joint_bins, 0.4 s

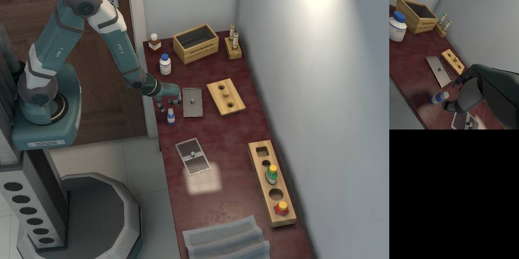R joints -12 27 142 -26 -7, 453 94 879, 2 -7 -100, 95 30 0, 24, tips 15 19 124, 15 74 125, 6 43 74. Torso joints 661. Base. Camera 429 -1009 2255, 6 58 -81, 99 -10 0

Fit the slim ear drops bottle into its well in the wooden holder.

128 133 127 124 128 51 128 132 128 128 124 128 128 128 128 128 128 128 128
